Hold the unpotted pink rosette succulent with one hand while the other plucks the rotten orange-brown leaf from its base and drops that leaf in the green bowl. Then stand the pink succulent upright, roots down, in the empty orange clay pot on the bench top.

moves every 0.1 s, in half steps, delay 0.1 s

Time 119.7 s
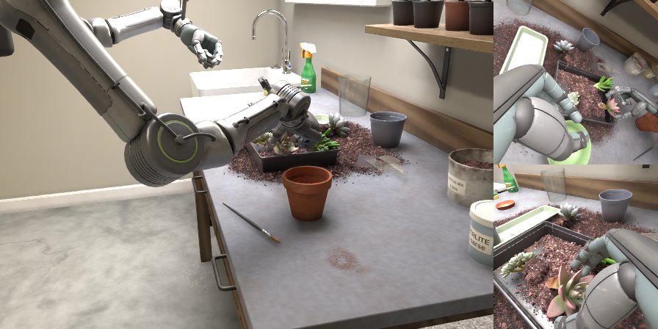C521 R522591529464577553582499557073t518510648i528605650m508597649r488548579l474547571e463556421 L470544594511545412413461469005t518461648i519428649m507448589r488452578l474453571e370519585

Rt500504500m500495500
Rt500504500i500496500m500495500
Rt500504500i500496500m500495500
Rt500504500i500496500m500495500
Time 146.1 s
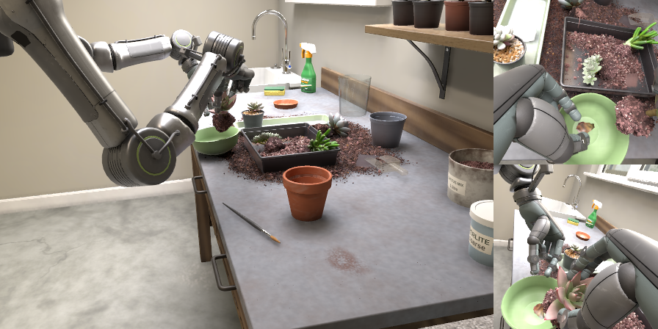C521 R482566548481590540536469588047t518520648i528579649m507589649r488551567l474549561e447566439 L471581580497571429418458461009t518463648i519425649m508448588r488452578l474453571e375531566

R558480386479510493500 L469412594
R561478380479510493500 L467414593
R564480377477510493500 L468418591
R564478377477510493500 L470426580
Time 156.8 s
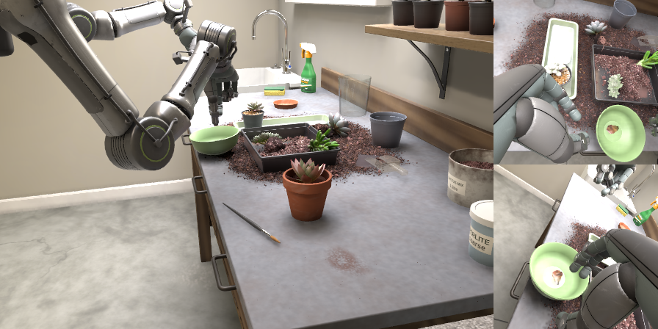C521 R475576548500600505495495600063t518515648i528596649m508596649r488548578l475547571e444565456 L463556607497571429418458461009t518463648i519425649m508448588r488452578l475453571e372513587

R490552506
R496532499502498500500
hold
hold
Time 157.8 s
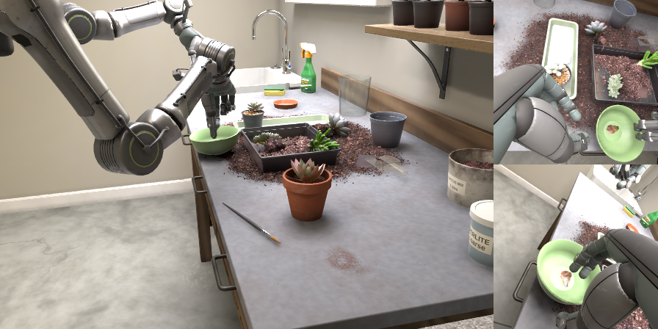C521 R473585550499600506493494600063t518515648i528596649m508596649r488548578l475547571e438567457 L463556607497571429418458461009t518463648i519425649m508448588r488452578l475453571e372513587

hold
hold
R498510498t500504500i500496500m500497500
R499524496t500507500i500493500m500493500
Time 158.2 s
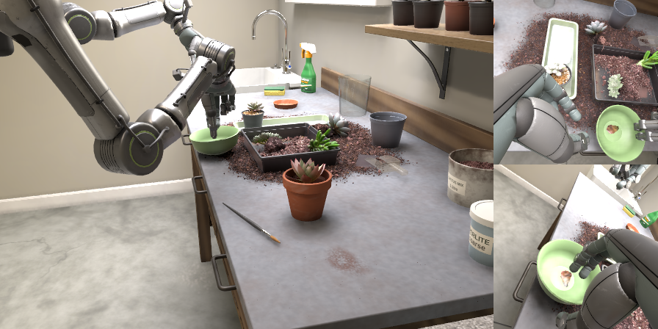C521 R473585550499600506493494600063t518515648i528596649m508596649r488548578l475547571e438567457 L463556607497571429418458461009t518463648i519425649m508448588r488452578l475453571e372513587

R498540498t500510501i500490500m500491501
R498548500498500498500t500511501i500495500m500490501
R497550503t500503500i500494500m500495500
R499548506t500503500i500496500m500496500
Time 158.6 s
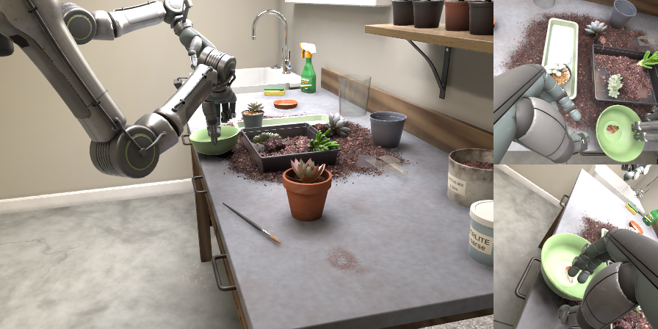C521 R474592550500600505493495600042t518526649i528587649m508585650r488548578l475547571e436568456 L463556607497571429418458461009t518463647i519425649m508448588r488452578l475453571e372513587

R498542508t500502499i500498499m500498499
R497536505t500507499i500498499m500496499r500500498l500500498
R497524503t500502500i500499500m500500499r500500501l500500501
Rt500501500m500499500r500500501l500500501
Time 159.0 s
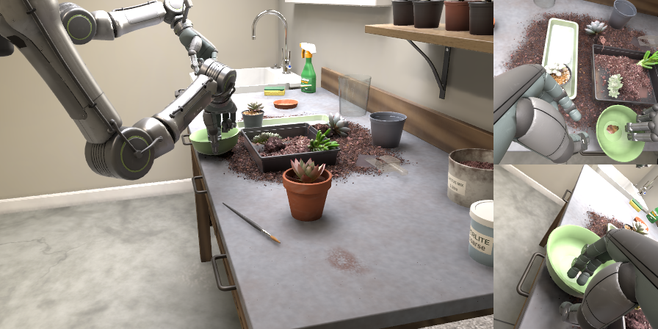C521 R474599551500600505493495600034t518530648i528583649m507581649r488548577l475547570e434569456 L463556607497571429418458461009t518463648i519425649m508448588r488452578l475453571e372513587

Rt500498501m500502501
Rt500499500
Rt500499500m500501500
hold
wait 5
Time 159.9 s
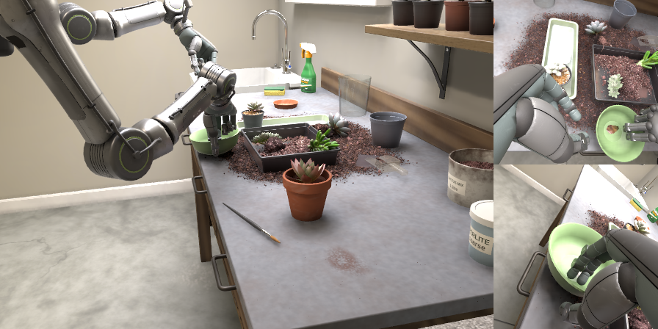C521 R474600551500600505493495600036t518529648i528583649m507583649r488548579l475547571e433569456 L463556607497571429418458461009t518463647i519425649m508448588r488452578l475453571e372513587

Rt500503500i500497500m500497500
Rt500505500i500495500m500495500
Ri500495500
Rt500504500i500495500m500495500
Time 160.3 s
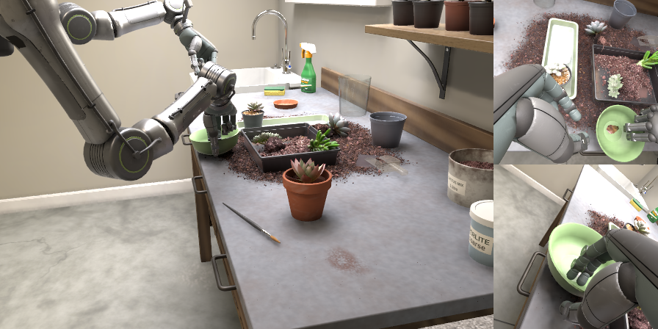C521 R474600551500600505493495600033t518530648i528581649m507581649r488548579l475547571e433569456 L463556607497571429418458461009t518463648i519425649m508448588r488452578l475453571e372513587

Rt500504500i500495500m500495500
Rt500504500i500495500m500495500
Rt500504500i500495500m500495500
Rt500504500i500495500m500495500
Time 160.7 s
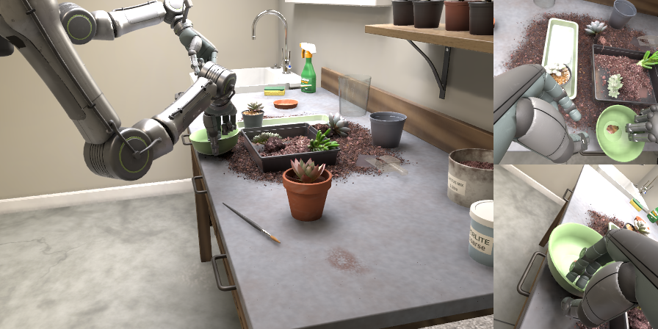C521 R474600551500600505493495600020t518536648i528574649m507574649r488548579l475547571e433569456 L463556607497571429418458461009t518463647i519425649m508448588r488452578l475453571e372513587

Rt500504500i500495500m500495500
Rt500504500i500495500m500495500
Rt500504500i500495500m500495500
Rt500504500i500494500m500495500
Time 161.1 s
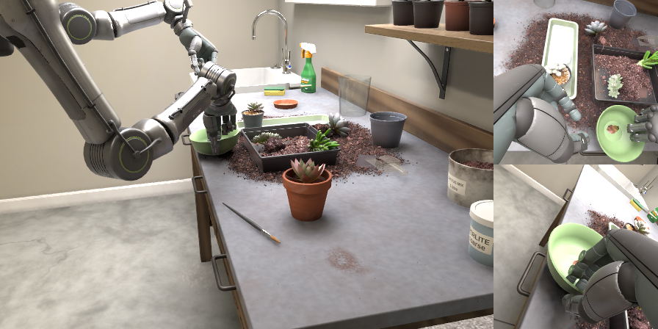C521 R474600551500600505493495600009t518541648i528568649m507568649r488548579l475547571e433569456 L463556607497571429418458461009t518463648i519425649m508448588r488452578l475453571e372513587

Rt500504500i500494500m500495500
Rt500501500i500499500m500499500
Rt500508497i499497498m500498498r500500499l500500499
Rt501515495i498494497m499495497r500500496l501500497
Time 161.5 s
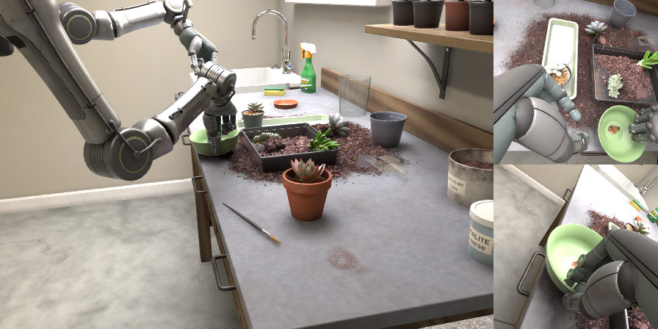C521 R474600551500600505493495600003t518543649i529563650m508564650r488548579l475547571e433569456 L463556607497571429418458461009t518463648i519425649m508448588r488452578l475453571e372513587

Rt502519493i498491496m499492495
Rr500500496l501501497
Rm500491496r500500497l501501497
Rr500500497
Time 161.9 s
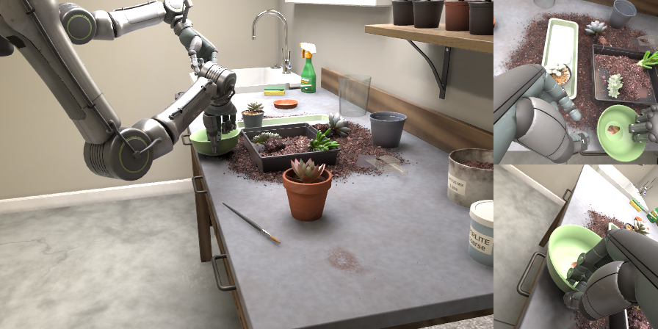C521 R474600551500600505493495600000t518545648i529563649m507563648r489548575l475547568e433569456 L463556607497571429418458461009t518463648i519425649m508448588r488452578l475453571e372513587

R498496498502500500500i497491497r500500497l500500497
R497492497508500502500t502518494r500501497l500500497
R497484495514500503500r499501497
R497472495520500502500r499501497l500501497
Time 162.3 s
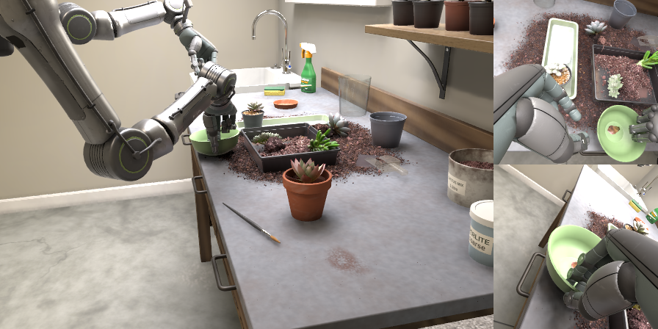C521 R474599551500600506493494600000t518545648i528563649m508563648r489548571l475548564e433569455 L463556607497571429418458461009t518463647i519425649m508448588r488452578l475453571e372513587

R497446495522500503500
R498410498518500502500
R499382494514500501500i498490496r500502498l500501499
R504364491
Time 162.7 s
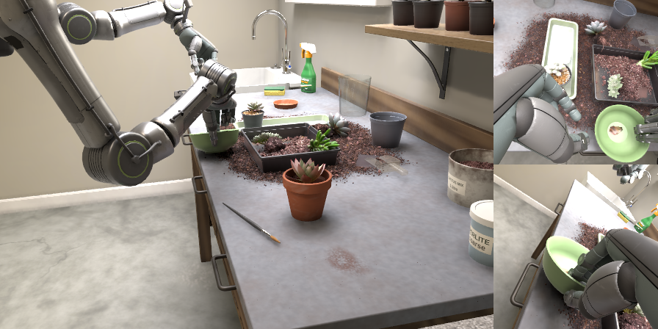C521 R473594551499599516493484599000t518547647i528563650m508563649r488549568l474549562e435570451 L463556607497571429418458461009t518463648i519425649m508448588r488452578l475453571e372513587

R512366474508500502500
R528382447506502501500
R543410417
R556444393
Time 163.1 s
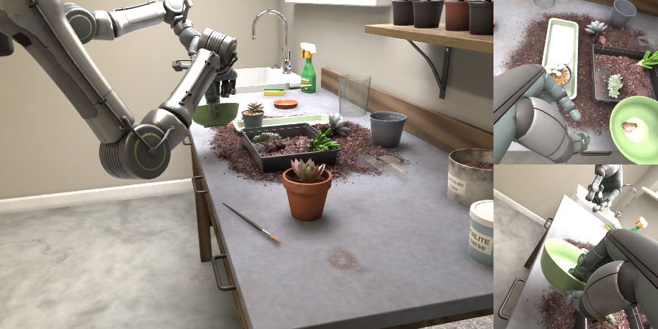C521 R475571548499598522494478597000t518547647i529563650m508564649r488551567l474549561e445566448 L463556607497571429418458461009t518463647i519425649m508448588r488452578l475453571e372513587

R563472381
R566488373500502500500
R568494374
R568498374500502500500t502515494m498490495
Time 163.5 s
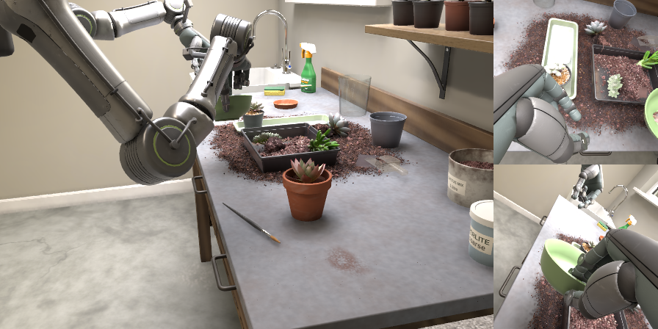C521 R485564530499597523495477597000t518547647i529563650m508564649r488551567l474549561e460559427 L463556607497571429418458461009t518463647i519425649m508448588r488452578l475453571e372513587

R568498374500504500500
R568498374
R566498373500506500500
R566498373500508500500
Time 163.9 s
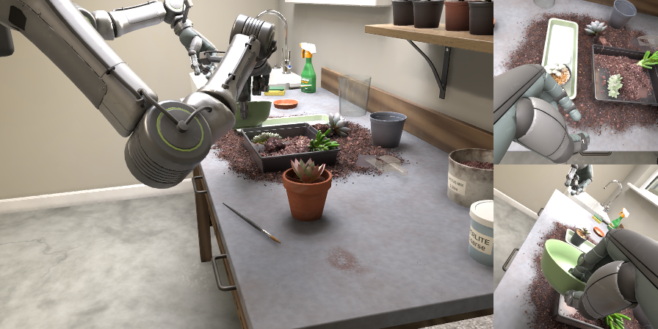C521 R497564510499597523496477597000t518547647i528563650m507563649r488551567l474549561e469546400 L463556607497571429418458461009t518463647i519425649m508448588r488452578l475453571e372513587

R566498373500512500500
R568498374500514500500
R568498374500516500500
R568498374500520500500
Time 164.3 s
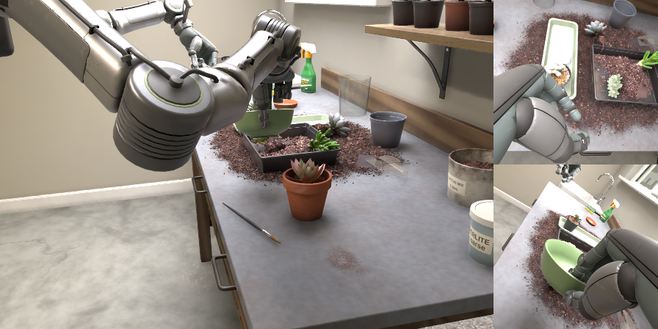C521 R509565489500597523502477597000t518547647i528563650m507563649r488551567l474549561e472529378 L463556607497571429418458461009t518463647i519425649m508448588r488452578l475453571e372513587

R566498373500522500500
R566498373500524500500
R566498373500526500500
R566498373498528500500
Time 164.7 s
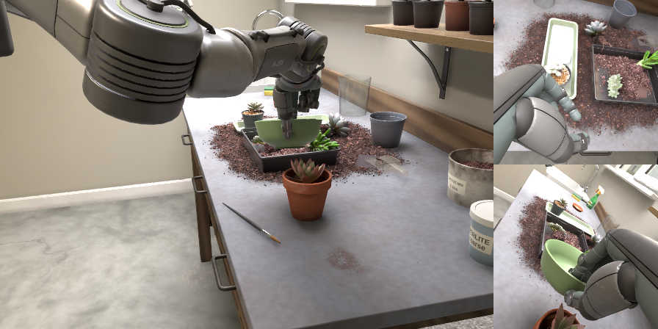C521 R520565469502597523513477596000t518547647i528563650m507563649r488551567l474549561e471510361 L463556607497571429418458461009t518463647i519425649m508448588r488452578l475453571e372513587

R566498373498532498500
R566498373498534498500
R566498373498536498500
R566498373498536500500
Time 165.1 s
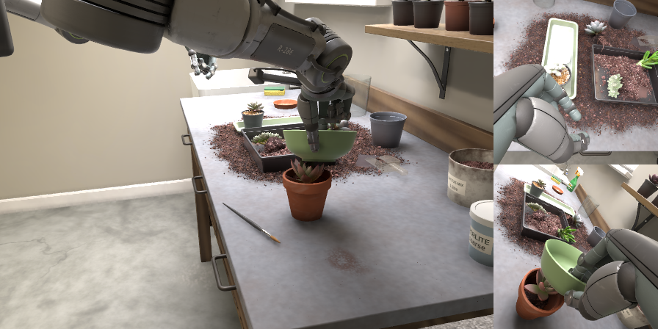C521 R532565448506597522529477593000t518547647i528563650m507563649r488551567l474549561e469492352 L463556607497571429418458461009t518463648i519425649m508448588r488452578l475453571e372513587

R566496373500536500500
R566496373500538500500
R566504375498536500500
R563518381498536500500
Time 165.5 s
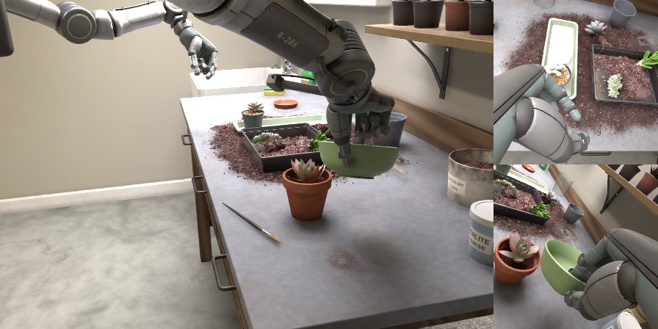C521 R543565428510597520547477585000t518547647i528563650m507563649r488551567l474549561e468480348 L463556607497571429418458461009t518463648i519425649m508448588r488452578l475453571e372513587

R557540396498530500500
R545568416498524502500
R533590442496516501500
R522606466495510503500
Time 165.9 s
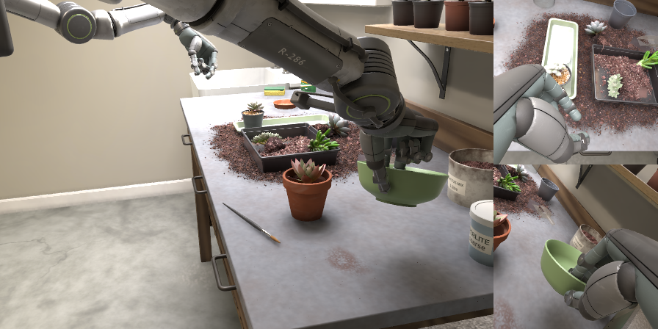C521 R554571410513598518561478576000t518547647i528563650m507563649r488551567l474549561e466484347 L463556607497571429418458461009t518463648i519425649m508448588r488452578l475453571e372513587

R514610485495504503500
R510606494495502503500
R506592499493500503500
R503570503490500506500
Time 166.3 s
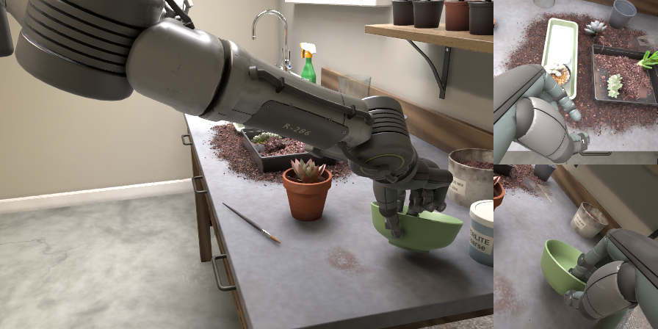C521 R558589405511598515565481574000t518547647i528563650m507563649r488551567l474549561e464505352 L463556607497571429418458461009t518463648i519425649m508448588r488452578l475453571e372513587

R502548502488500508500
R500530502488500510500
R500518502490500508500
R498508500493500505500
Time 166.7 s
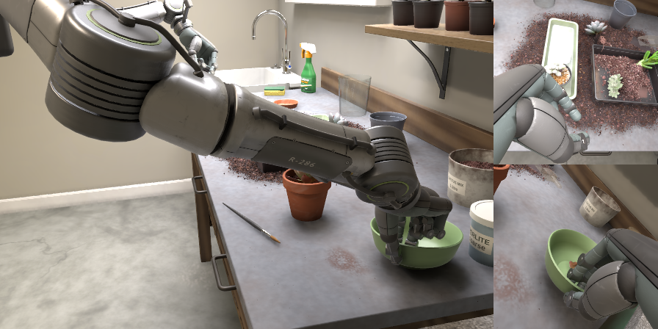C521 R558599406507599510565488575000t518545647i528562649m507562649r488551567l474549561e465515358 L463556607497571429418458461009t518463648i519425649m508448588r488452578l475453571e372513587

hold
hold
hold
hold
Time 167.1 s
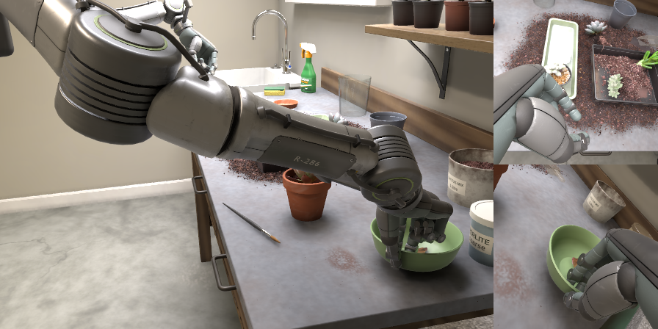C521 R558600406505600507566491575000t518545648i528562649m507562649r488551567l474549561e466516359 L463556607497571429418458461009t518463648i519425649m508448588r488452578l475453571e372513587

hold
hold
R496498501
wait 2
R496498501
hold
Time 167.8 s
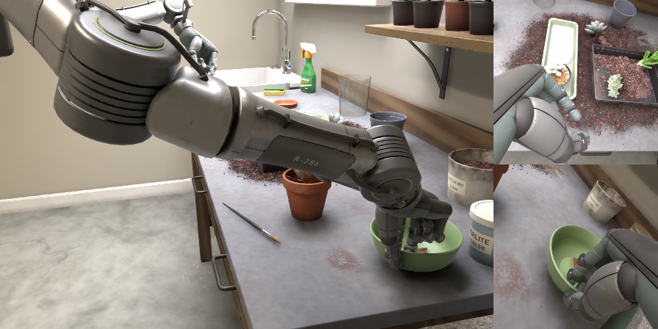C521 R558600406505600507566491575000t518545648i528562649m507562649r488551567l474549561e466516359 L463556607497571429418458461009t518463647i519425649m508448588r488452578l475453571e372513587

hold
R496496499t501510497i499495498m500496498
R496492499t500501500i500499500m500499500
Rt500499500i500501500m500501500
R497490497
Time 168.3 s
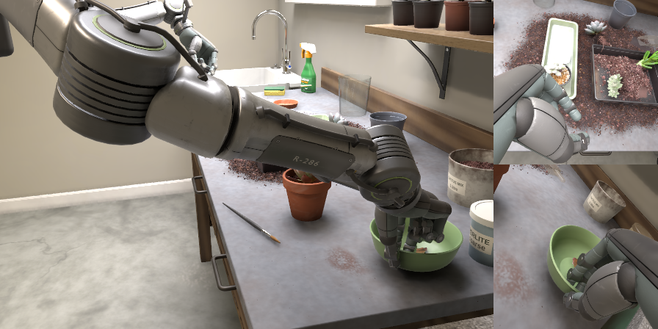C521 R558600406505600507566491575001t518544648i528562649m507562649r488551567l474549561e466516359 L463556607497571429418458461009t518463648i519425649m508448588r488452578l475453571e372513587

R497490497t500500499i500501500m500501500
R496488499i500502500m500502500
R496490499t500496500i500505500m500505500
R496488499t500491500i500511500m500510500r500500504l500500503
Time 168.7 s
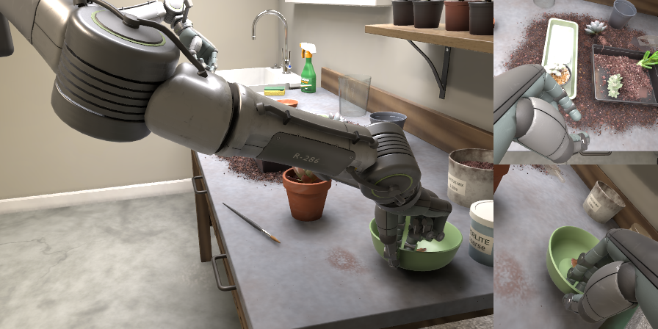C521 R558599405505600507566491575004t518542648i528564649m507564649r488551567l474549561e466515358 L463556607497571429418458461009t518463648i519425649m508448588r488452578l475453571e372513587

R495482497t500489500i500513500m500513500r500499504l500498504
R493472494t500489500i500513500m500513500r500498508l501498507
R488454489t500490500i500511500m500512500
R483436486t500494500r500500504l500500503
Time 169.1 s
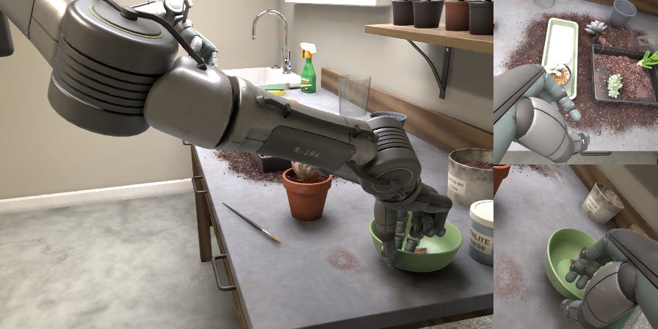C521 R558597405505600507566491575028t518531648i528577649m507577649r488549572l474548565e466512357 L463556607497571429418458461009t518463648i519425649m508448588r488452578l475453571e372513587

R480408481t500498500r500500502l500500502
R475392476r500500502l500500502
R475386476r500500502l501499502
R476396478r500499502
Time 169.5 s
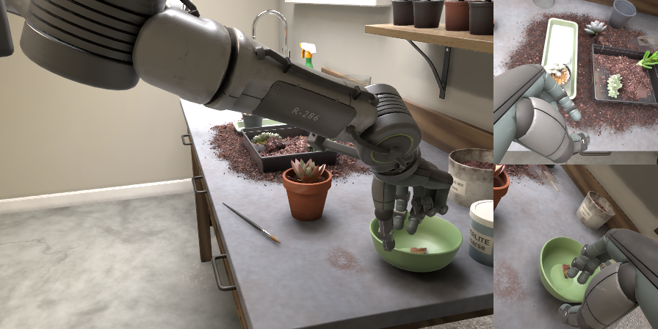C521 R555585402506600507566491575041t518526648i528584649m507585649r488549576l474547569e465498350 L463556607497571429418458462009t518463647i519425649m508448588r488452578l475453571e372513587

R481418484
R486440489
R489464494
hold
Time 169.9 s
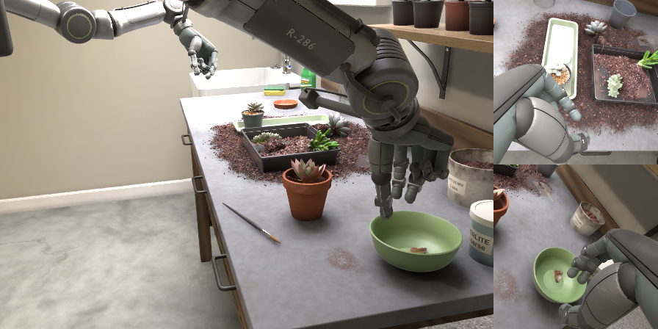C521 R552571399506600507566491575041t518526648i528584649m507585649r488548578l475546571e467477347 L463556607497571429418458461009t518463648i519425649m508448588r488452578l475453571e372513587

hold
hold
hold
hold
hold
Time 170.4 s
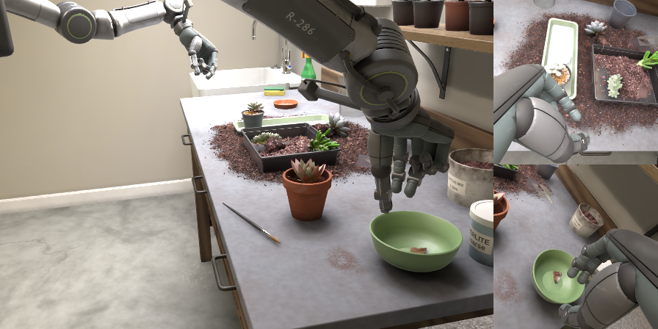C521 R552569399505600507566492575041t518526648i528584649m507585649r488548578l475546571e467473347 L463556607497571429418458461009t518463647i519425649m508448588r488452578l475453571e372513587

hold
R495494497
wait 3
R494494499
hold
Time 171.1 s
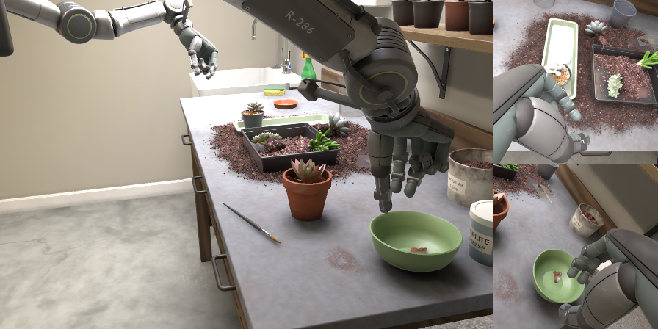C521 R552569399505600507566491575041t518526648i528584649m507585649r488548578l475546571e467473347 L463556607497571429418458461009t518463647i519425649m508448588r488452578l475453571e372513587

hold
hold
hold
hold
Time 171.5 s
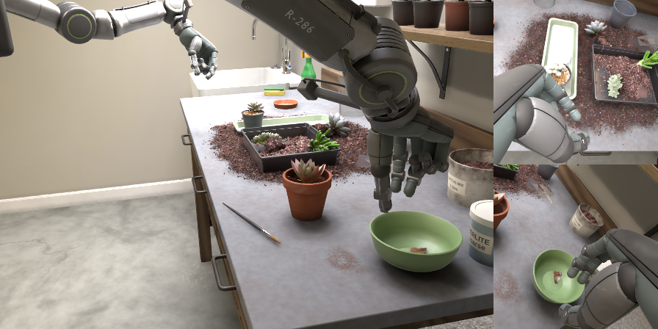C521 R552569399505600507566491575041t518526648i528584649m507585649r488548578l475546571e467473347 L463556607497571429418458461009t518463648i519425649m508448588r488452578l475453571e372513587

hold
hold
hold
hold
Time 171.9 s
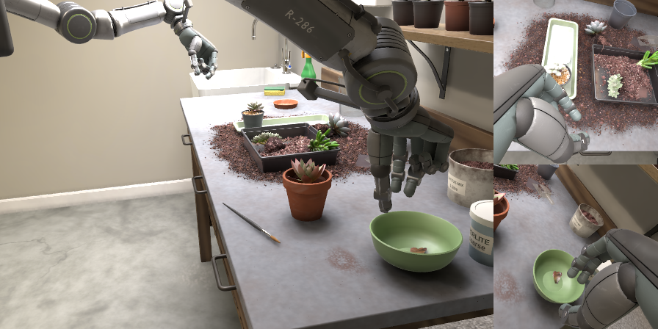C521 R552569399505600507566492575041t518526648i528584649m507585649r488548578l475546571e467473347 L463556607497571429418458461009t518463648i519425649m508448588r488452578l475453571e372513587

done
